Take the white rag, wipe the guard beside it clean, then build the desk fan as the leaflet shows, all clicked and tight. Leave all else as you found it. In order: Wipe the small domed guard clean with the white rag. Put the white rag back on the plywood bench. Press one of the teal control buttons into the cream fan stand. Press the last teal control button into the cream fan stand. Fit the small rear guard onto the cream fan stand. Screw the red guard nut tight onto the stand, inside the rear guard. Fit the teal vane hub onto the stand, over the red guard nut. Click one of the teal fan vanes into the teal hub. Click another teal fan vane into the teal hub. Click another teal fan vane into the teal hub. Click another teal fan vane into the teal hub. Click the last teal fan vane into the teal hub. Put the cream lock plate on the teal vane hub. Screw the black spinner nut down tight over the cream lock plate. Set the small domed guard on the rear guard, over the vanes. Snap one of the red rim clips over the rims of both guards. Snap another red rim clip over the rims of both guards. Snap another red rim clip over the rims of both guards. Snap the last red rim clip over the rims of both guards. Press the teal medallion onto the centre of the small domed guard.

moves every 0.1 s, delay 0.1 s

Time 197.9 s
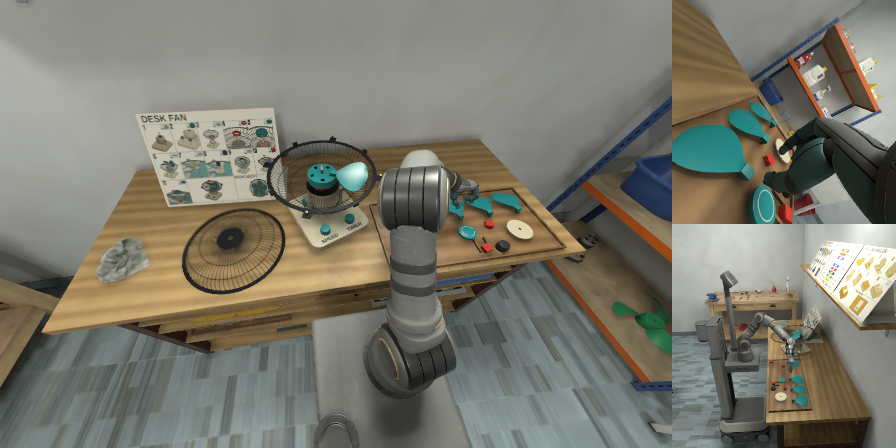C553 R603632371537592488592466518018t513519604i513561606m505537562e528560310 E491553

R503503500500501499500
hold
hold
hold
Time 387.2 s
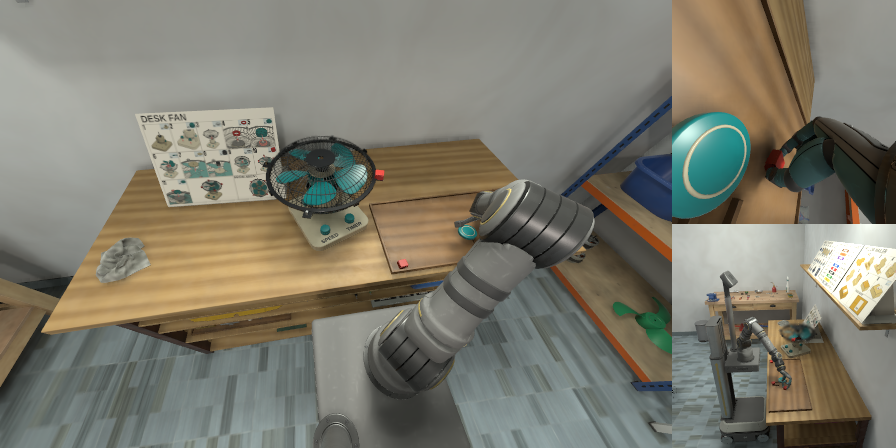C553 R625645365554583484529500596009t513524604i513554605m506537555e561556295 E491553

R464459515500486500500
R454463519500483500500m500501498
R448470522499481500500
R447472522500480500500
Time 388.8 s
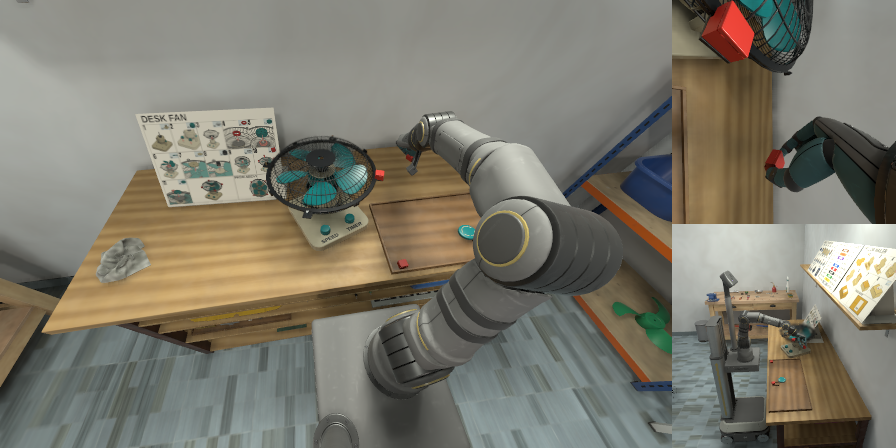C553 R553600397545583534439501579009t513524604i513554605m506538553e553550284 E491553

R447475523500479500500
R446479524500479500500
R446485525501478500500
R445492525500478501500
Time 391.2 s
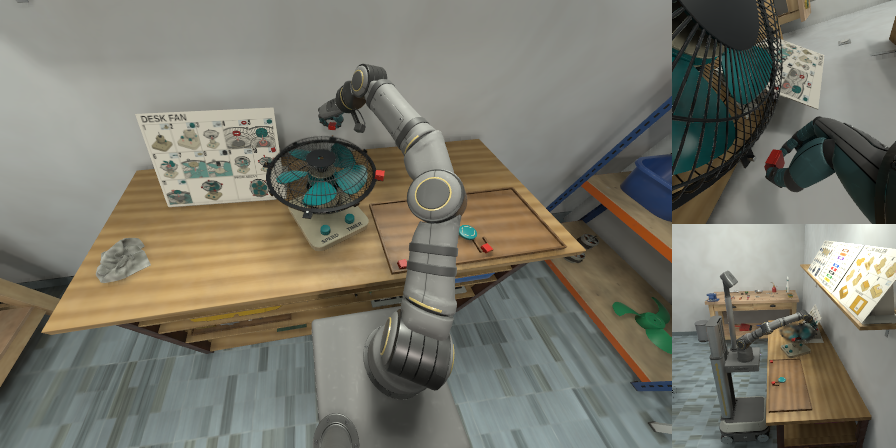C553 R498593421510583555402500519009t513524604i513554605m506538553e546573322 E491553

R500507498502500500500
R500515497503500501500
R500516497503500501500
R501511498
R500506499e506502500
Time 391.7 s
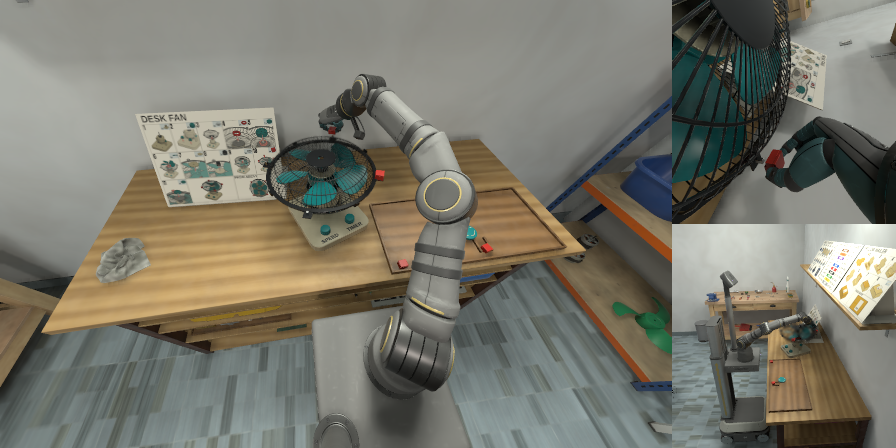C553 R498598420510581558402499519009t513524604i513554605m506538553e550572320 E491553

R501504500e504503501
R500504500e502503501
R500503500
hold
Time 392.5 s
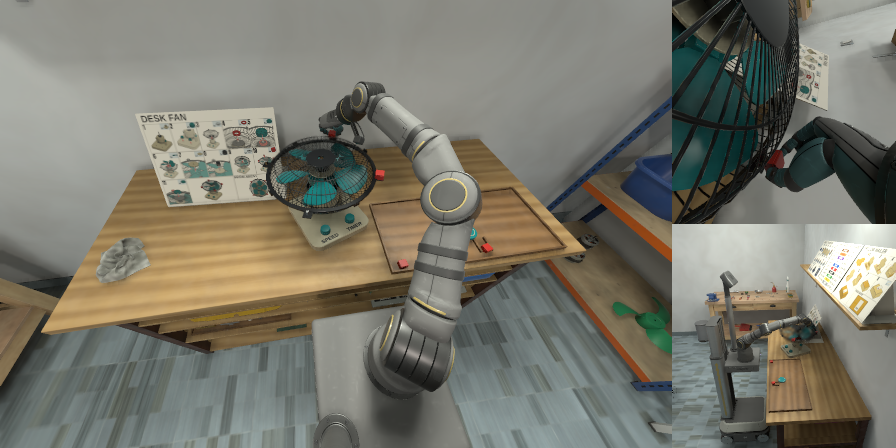C553 R498600420510581558402498518009t513524604i514554605m506538553e552573320 E491553

R500505500t505536481i507465479
R500506500
R500506500m500500499
R501506500i508465479
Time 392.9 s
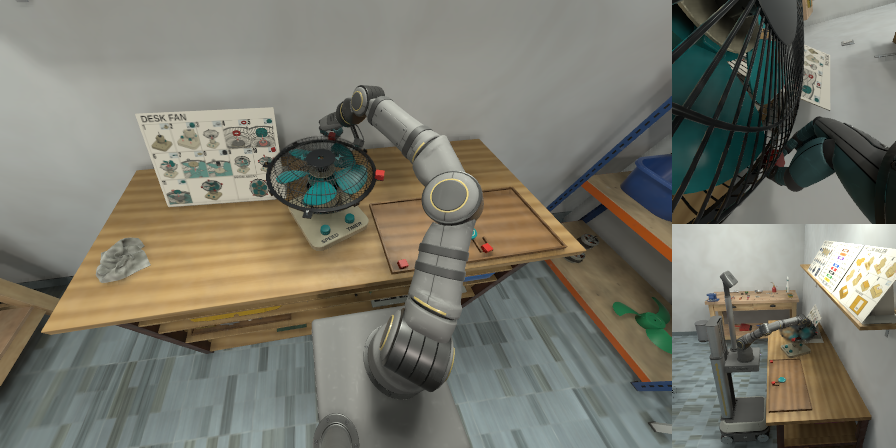C553 R498601420510581558402498519007t513525604i513553605m506537553e552573320 E491553

R501507501
R501507501
R501508501
hold
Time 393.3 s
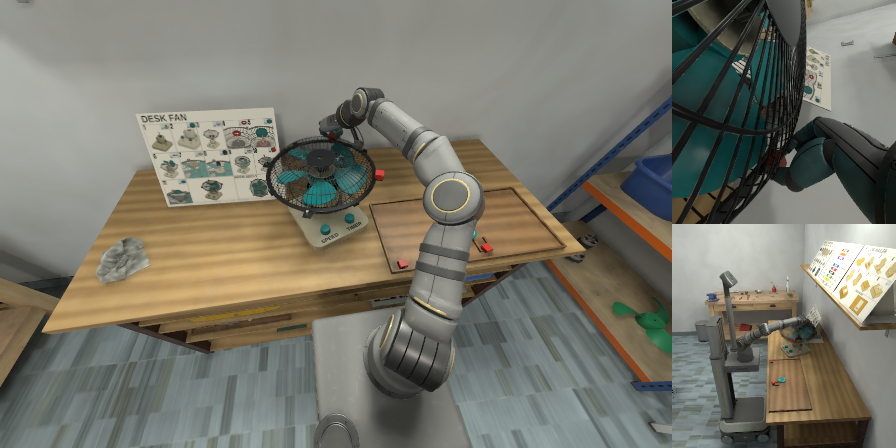C553 R498602420509580559402498519007t511526604i513553605m506537552e553573320 E491553

hold
hold
R500508502
R500509502
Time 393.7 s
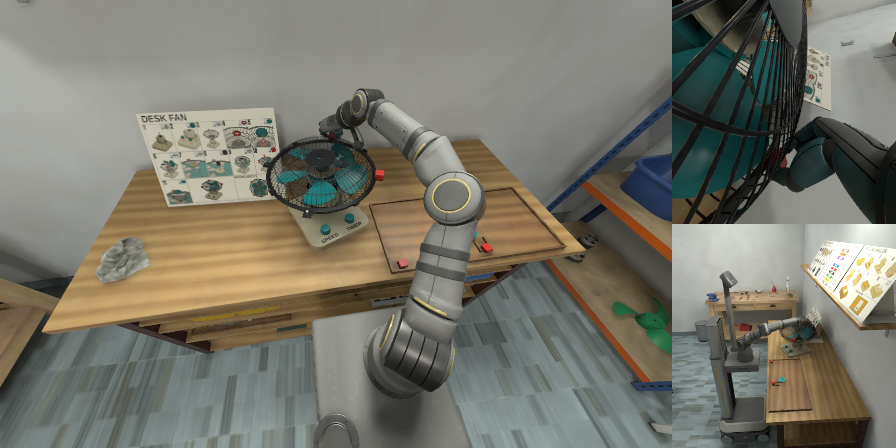C553 R498602420509580559402498519007t511526604i513553605m506537552e553572320 E491553

R500510502
hold
Rt509535481
R501509502
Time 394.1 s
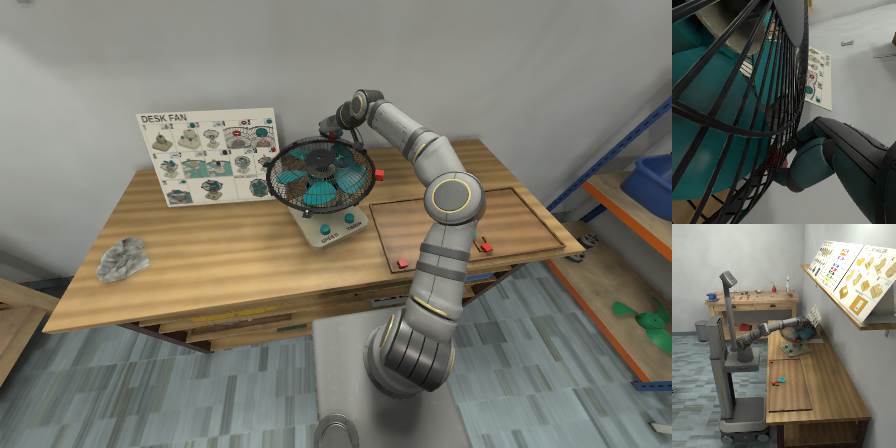C553 R498603420509580559402498519007t509526604i513553605m506537552e553572320 E491553

hold
Rt507535481
R500509502
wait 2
R500507502
R500505502
R500503502
R500501502
R500500502
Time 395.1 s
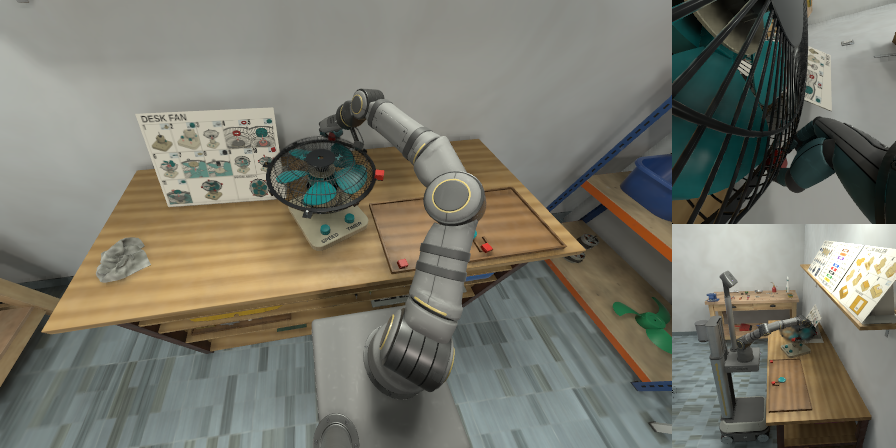C553 R498602420510580559402498519007t510526604i513553605m506537552e553572320 E491553

R500500502
R500499501
R501499501t505528487i506472486
Rt501510497i501490497
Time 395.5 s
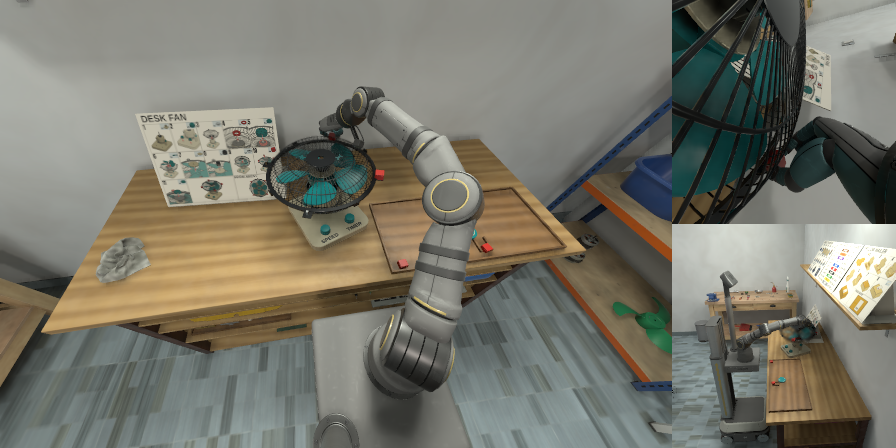C553 R498602420510581558402498518008t512525604i513553605m506537552e552572320 E491553

R500499501t499500500i500501500
Rt499499500i500501500
Rt499499500i500502500
Rt500499500i500502500
Rt500494500i500505500m500500502
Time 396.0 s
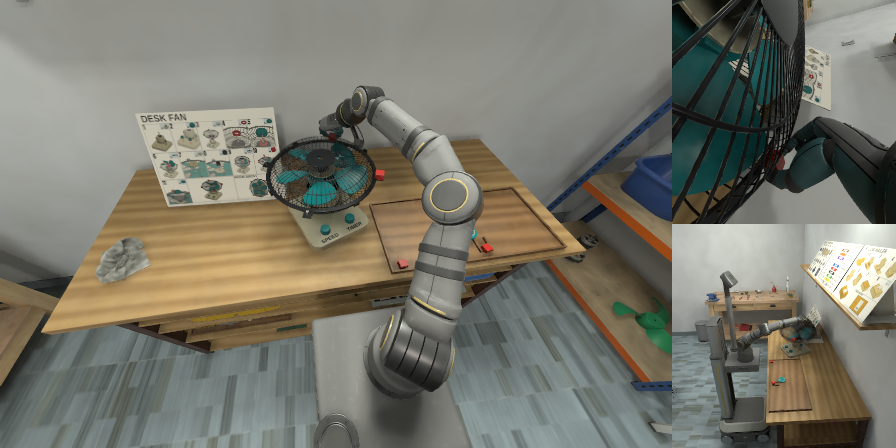C553 R498601420510581558402498519012t511522604i513556605m506537552e552573320 E491553

Rt501493500i500506500m500499505
Rt501495500i500504500m500500506
R501500500t501498500m500500505
Rt501500500m500500505
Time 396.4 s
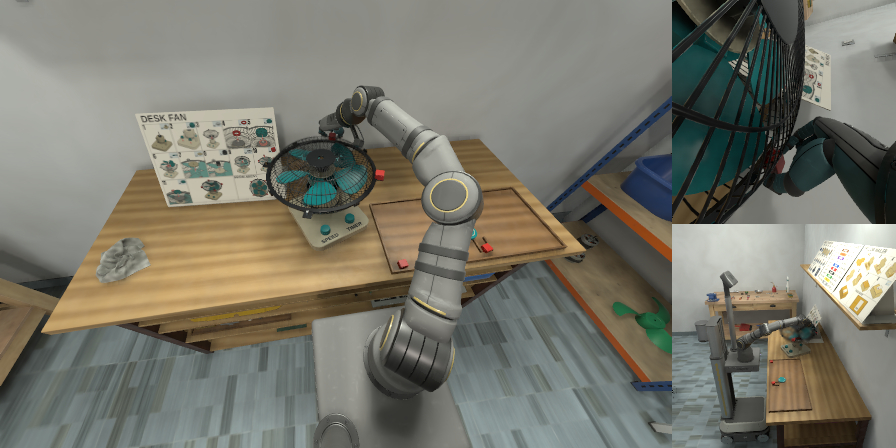C553 R498601420510581558402498519020t512517604i513561605m506537558e552573320 E491553

Rt501501500
Rm499500503
hold
hold
R500492500
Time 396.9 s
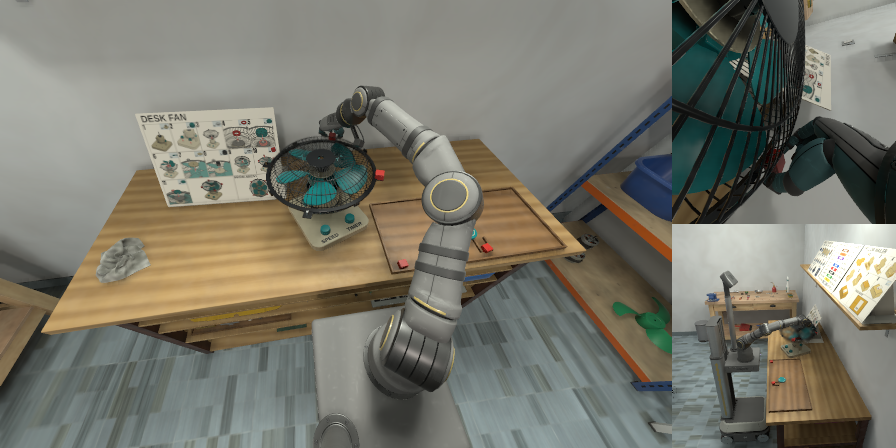C553 R498602420510581558402498519019t513518604i513561605m505537562e552573320 E491553

R502484499500501500500
R511475492498507501500
R522473485497515501500
R531479480495520501500
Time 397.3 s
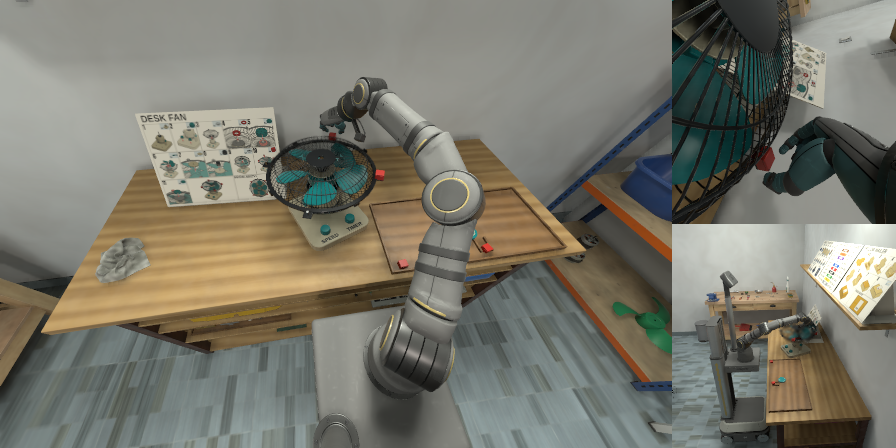C553 R502594417514582556404498526019t513518604i513561605m505537562e552568316 E491553

R534489478495522501500
R535496478495522502500
R535499478495522503500
R535500478495522503500
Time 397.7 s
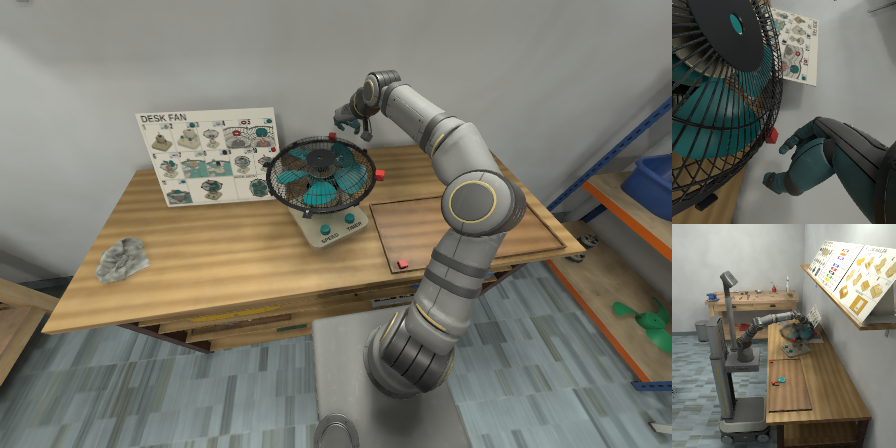C553 R514592409526585546414498552019t513518604i513561605m505537562e554558304 E491553

R535501478495522503500
R535502478495523503500
R535503478495523503500
R535504479495522504500e489488474
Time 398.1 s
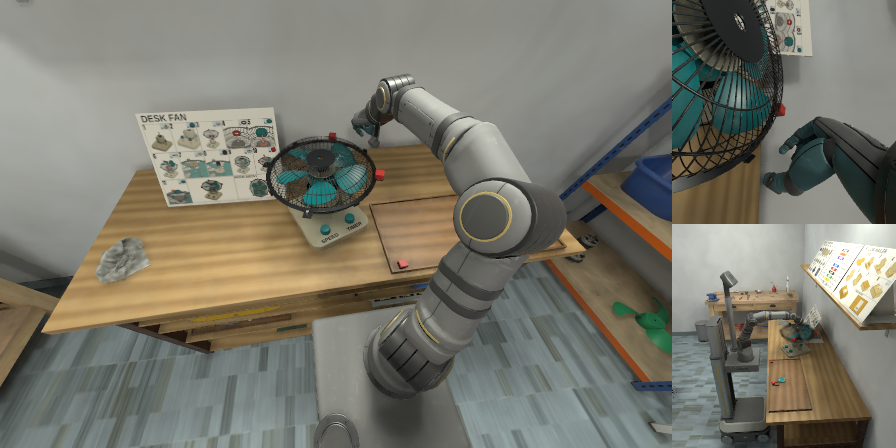C553 R527592401533589532432498574019t513518604i513561605m505537562e550551292 E491553

R535505479496522504500e488489475
R536509478496522504500
R536513478497522504500
R535516478497522505500
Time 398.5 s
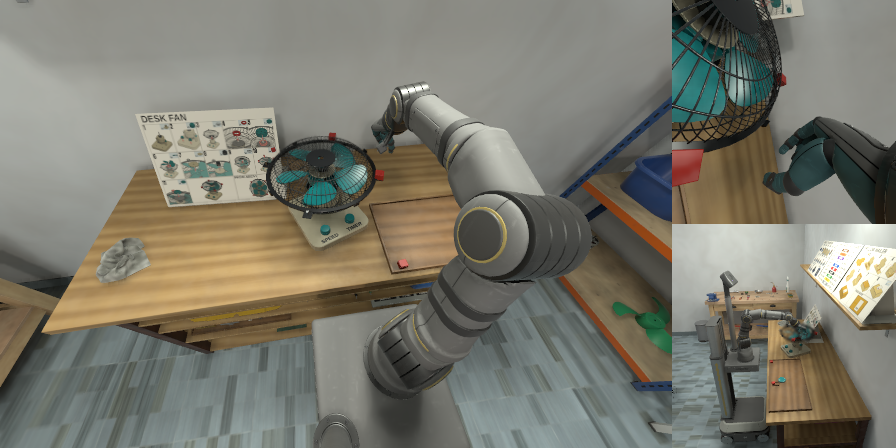C553 R540596392535592519455499589019t513518604i513561605m505537562e545548284 E491553

R536517478498522505500
R536518478498523505500
R536518478498523505500
R536518478498522505500
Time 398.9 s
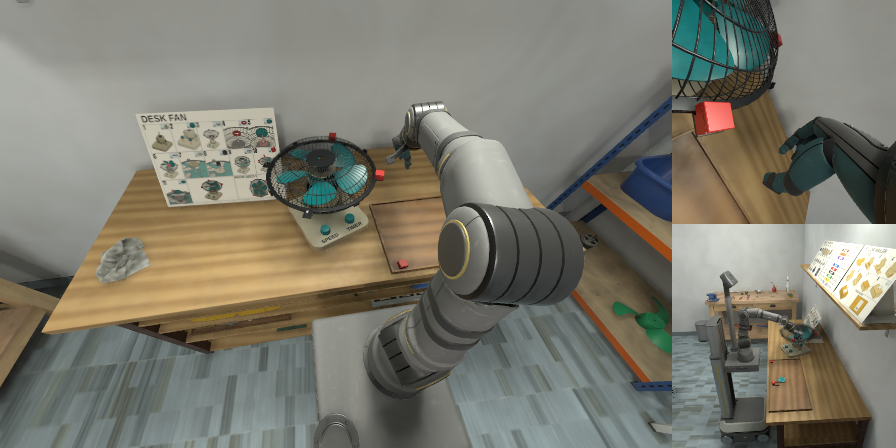C553 R553602384532594507482499598019t513518604i513561605m505537562e537546278 E491553

R536518478499522505500
R536518477499522505500
R536518477500522505500
R537518477500522505500
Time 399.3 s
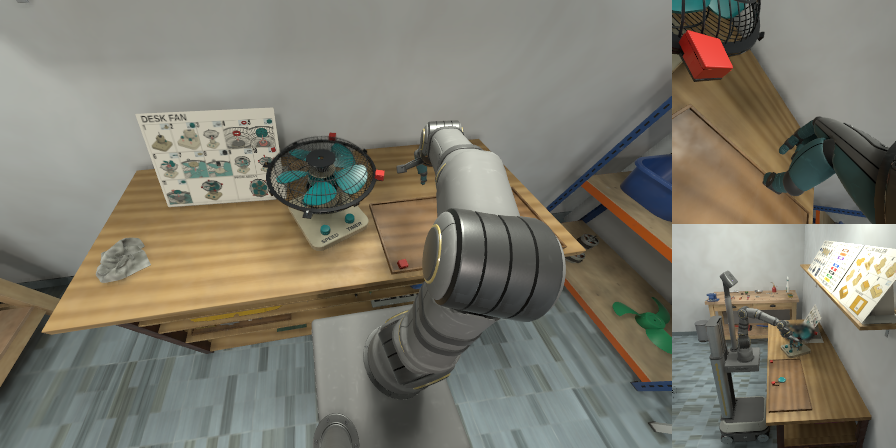C553 R566609375526596498510499600019t513518604i513561605m505537562e533546276 E491553

R537518478501522505500
R537518478501523505500
R536518477501523505500
R536518477502522505500
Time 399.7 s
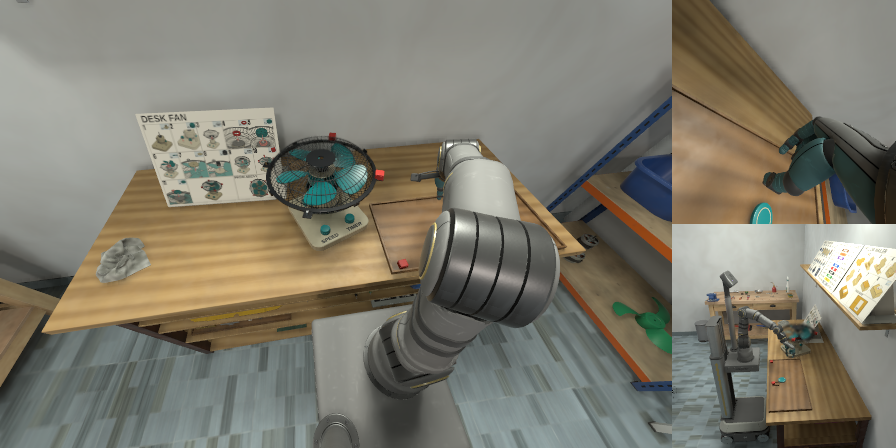C553 R579616367518598493538500593019t513518604i513561605m505537562e533546276 E491553

R536518477502522505500
R536519477502522505500
R536518477503522504500
R536518477503522504500
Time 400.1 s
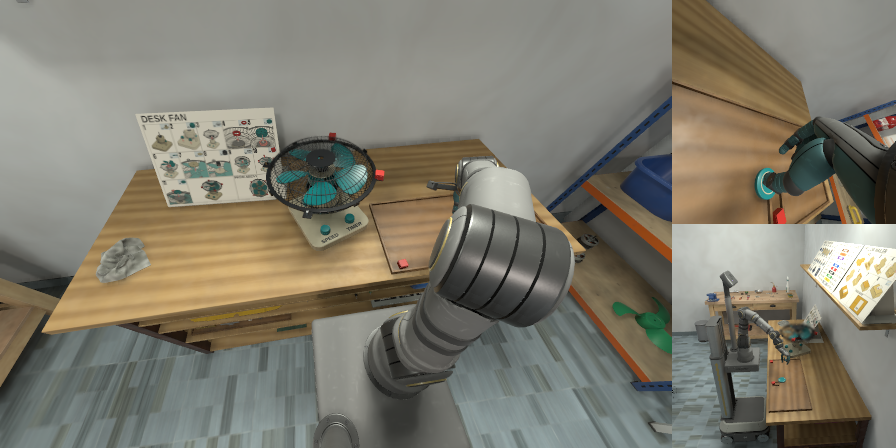C553 R592623358510599492562500579019t513518604i513561605m505537562e537546277 E491553

R536518477503522503500
R536519477504522503500
R536519476504522503500
R536518476504523503500e525504497
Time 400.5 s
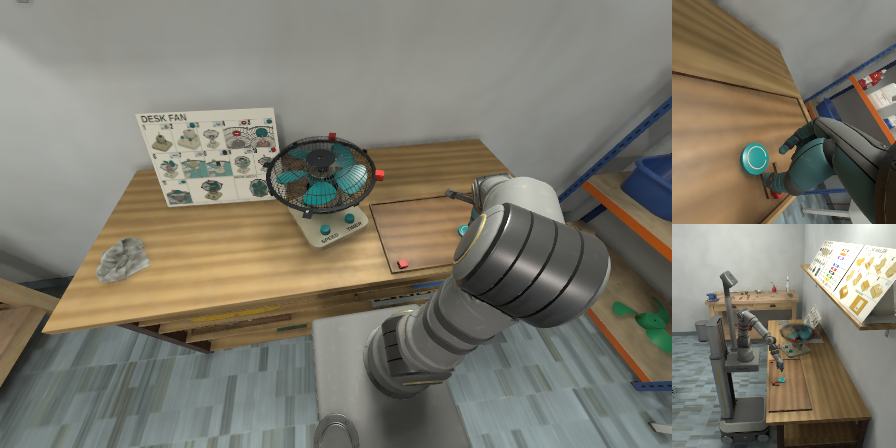C553 R604630349503600495581500559019t513518604i513561605m505537562e544547277 E491553

R535517477504522503500e525505497
R527513483504517502500e519504497
R516508489502510501500e511502499
R508504495501505500500
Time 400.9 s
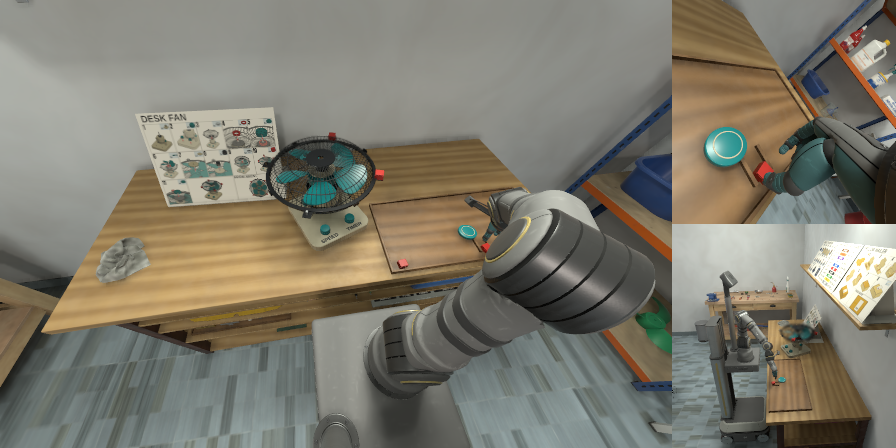C553 R614635343499600500592501540019t513518604i513561605m505537562e551548276 E491553

hold
hold
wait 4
R499500501
hold
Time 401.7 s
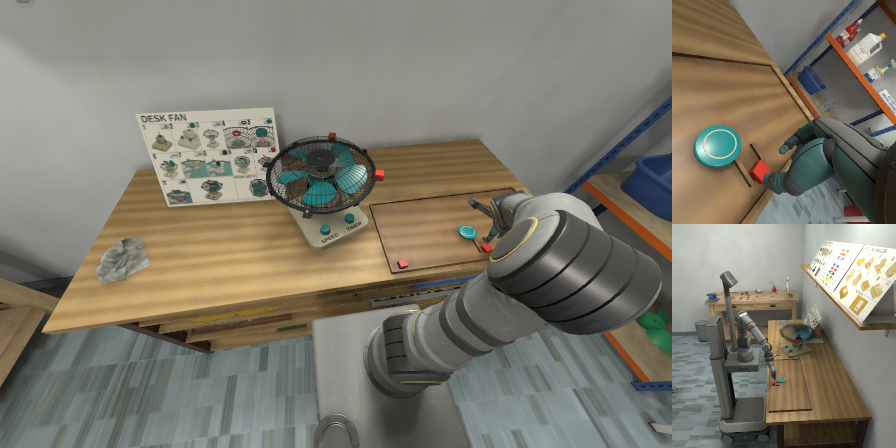C553 R615635342500600500592500538019t513518604i513561605m505537562e552548276 E491553

hold
hold
R501513500
R501524500t501507499i501492499
R501527501t500501500i500499500
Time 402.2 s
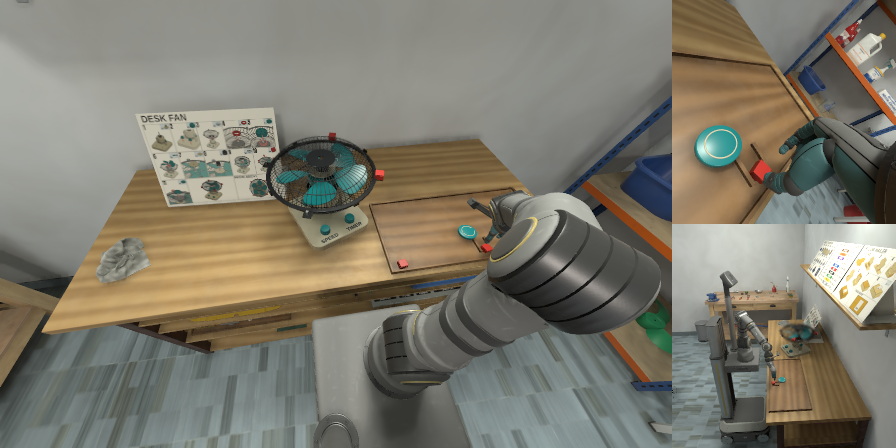C553 R615638342500600500592500538019t513518604i513561605m505537562e555549276 E491553

R500521501t501511498i501490498m500500499
R500514500500501499500t499498501i499503501m501500500
R500509500
R500506500t499494501i499505501m500500501
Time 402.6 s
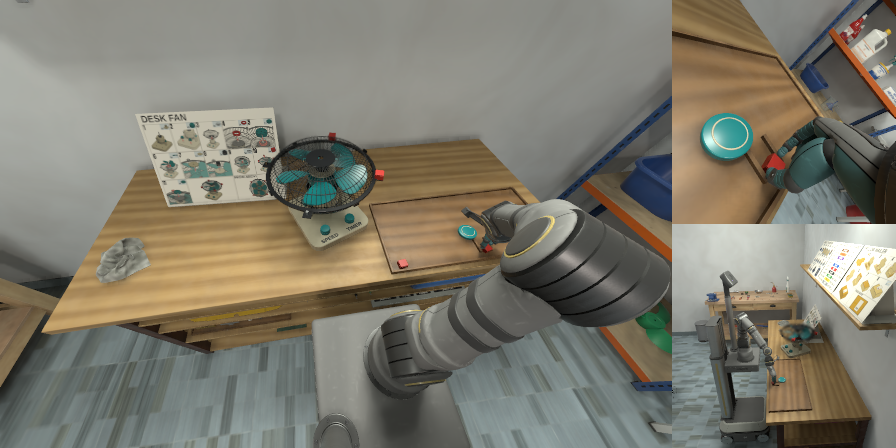C553 R615645342500600500593500538012t513523604i513557605m505537562e558550278 E491553

R500504501
Rt500499500
Ri500503500
hold
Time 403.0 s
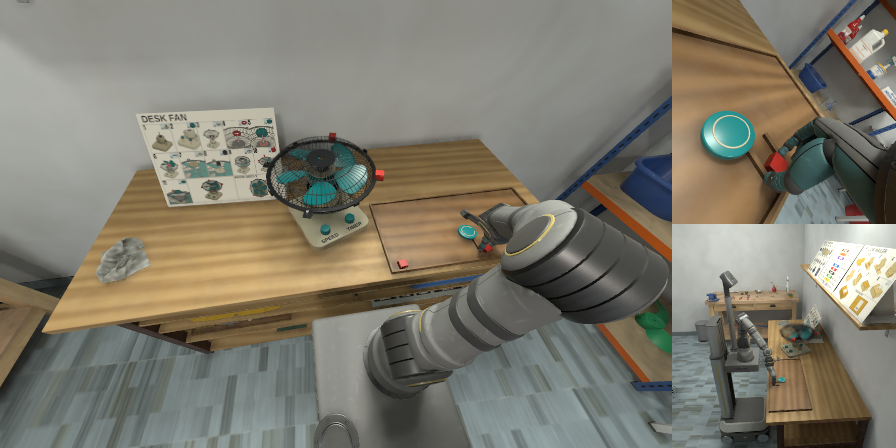C553 R616645342501600500593499537016t512519605i513558605m505537562e558550279 E491553

hold
R500502501i500504501
R500500501t500504500i500501501
Rt500506500i500498501
Ri500497501
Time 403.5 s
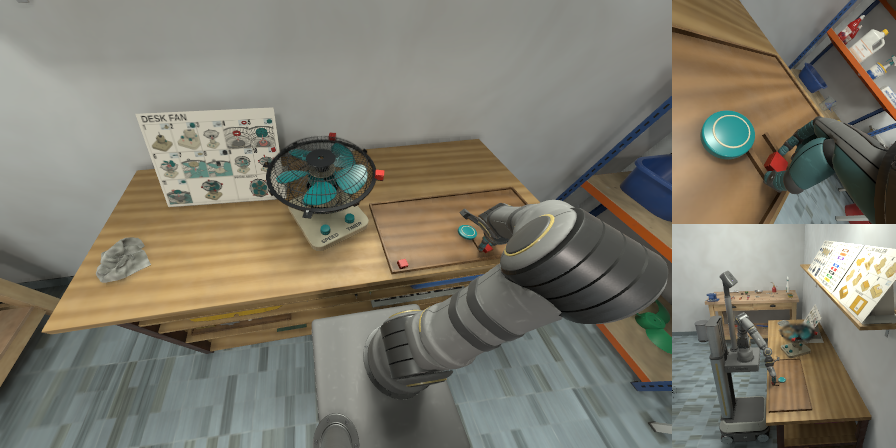C553 R616645342501600500593499537015t513521605i513558605m505537562e558550278 E491553

Rt500501500i500495500
Ri500494500
Ri500493500
Ri500493500
Rt500502499i501493499
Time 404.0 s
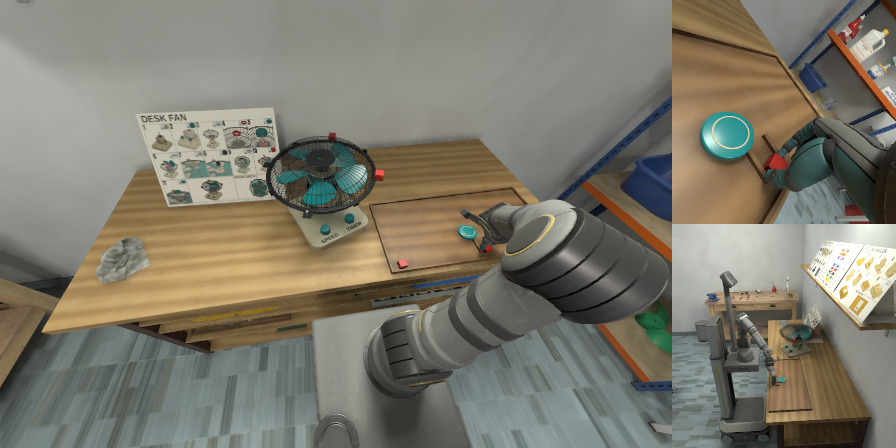C553 R616645342501600500593499537012t512522605i512555606m505537562e558550278 E491553

Rt501507498i502492497m500500499
Rt501512497i502488496m500500497
Rt501515496i502486495
Rm500500497
